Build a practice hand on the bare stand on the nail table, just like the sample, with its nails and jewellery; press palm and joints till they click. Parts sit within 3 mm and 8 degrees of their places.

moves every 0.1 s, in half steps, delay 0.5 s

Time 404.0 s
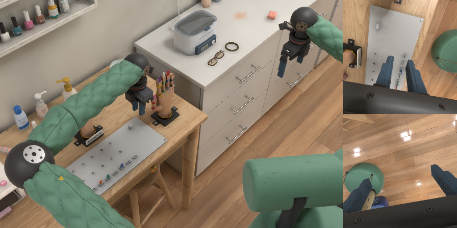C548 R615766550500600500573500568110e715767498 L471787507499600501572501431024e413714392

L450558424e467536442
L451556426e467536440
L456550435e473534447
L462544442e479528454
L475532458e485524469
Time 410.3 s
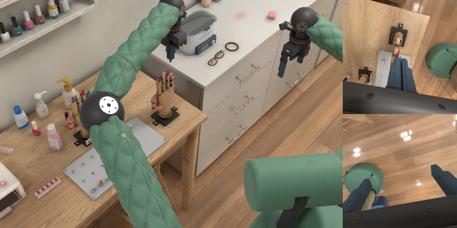C548 R615767550500600500573500568110e715767499 L503758553499600500573500431001e457707434

hold
hold
hold
hold
L499500497
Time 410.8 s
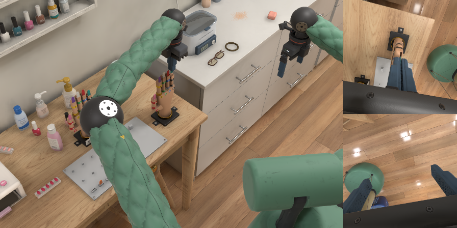C548 R615767550500600500573500568110e715767498 L504772555499600501572501431001e456712436

L500504496
L500508496
L500508496
L499508497
L501508498
L502508496
L502508495
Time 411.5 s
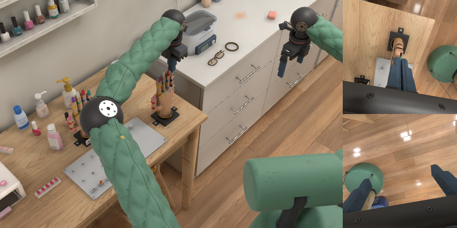C548 R615767550500600500573500568110e715767499 L504773554499600501572501431001e455713436

L500508496
L500506496
L500502496
hold
hold
